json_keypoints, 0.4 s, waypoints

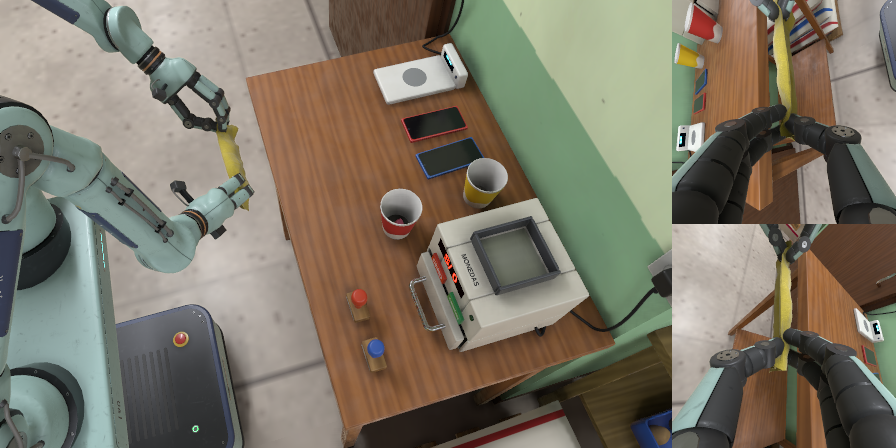R 461 216 888, 47 64 -60, 79 0 62, 0, tips 0 -10 177, 15 8 178, -15 8 178. L 460 407 888, 54 -49 -69, -79 0 -62, 0, tips 0 11 177, 15 -5 179, -15 -6 178. Camera 497 -402 1878, 13 43 -89, 96 -28 1
{"right": {"points": [404.4, 138.9, 960.0, 453.1, 216.0, 881.5, 468.8, 216.0, 893.8], "thumb": [0.0, -9.6, 177.4], "index": [15.2, 7.8, 178.4], "middle": [-15.2, 8.5, 178.3]}, "left": {"points": [395.8, 466.0, 970.7, 452.1, 406.7, 882.3, 467.9, 406.7, 894.6], "thumb": [0.0, 11.4, 176.6], "index": [15.2, -5.2, 179.1], "middle": [-15.2, -6.1, 177.7]}}

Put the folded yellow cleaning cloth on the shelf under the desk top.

{"right": {"points": [405.2, 137.5, 861.3, 454.2, 214.5, 782.8, 470.0, 214.5, 795.1], "thumb": [0.0, 14.6, 164.0], "index": [15.2, -10.3, 169.3], "middle": [-15.2, -10.2, 169.5]}, "left": {"points": [396.4, 466.7, 872.1, 452.8, 407.5, 783.7, 468.5, 407.4, 796.0], "thumb": [0.0, -12.0, 164.8], "index": [15.2, 15.0, 168.8], "middle": [-15.2, 9.4, 169.7]}}
